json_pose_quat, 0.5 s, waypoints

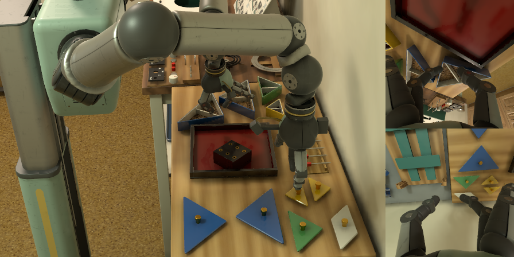R 513 -386 254, 0 0 -100, 0 100 0, 40, tips 0 -30 145, 23 100 131, 0 28 146, -23 100 131. L 383 179 83, 5 25 -97, -92 -37 -14, 28, tips 0 24 145, 23 -103 129, 0 -22 147, -23 -101 131. Camera 306 -1386 1036, 0 84 -55, 100 -3 -4
{"right": {"position": [0.513, -0.386, 0.254], "rotation": [0.001, 0.000, -1.000, -0.001], "gripper": 0.040, "thumb": [0.000, -0.030, 0.145], "index": [0.023, 0.100, 0.131], "middle": [0.000, 0.028, 0.146], "ring": [-0.023, 0.100, 0.131]}, "left": {"position": [0.383, 0.179, 0.083], "rotation": [0.119, -0.826, 0.548, 0.050], "gripper": 0.028, "thumb": [0.000, 0.024, 0.145], "index": [0.023, -0.103, 0.129], "middle": [0.000, -0.022, 0.147], "ring": [-0.023, -0.101, 0.131]}}

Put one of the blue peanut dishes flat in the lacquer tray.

{"right": {"position": [0.513, -0.387, 0.254], "index": [0.023, 0.104, 0.127], "middle": [0.000, 0.028, 0.147], "ring": [-0.023, 0.104, 0.127]}, "left": {"position": [0.346, 0.241, 0.068], "rotation": [0.115, -0.936, 0.320, 0.087], "gripper": 0.029, "ring": [-0.023, -0.103, 0.129]}}
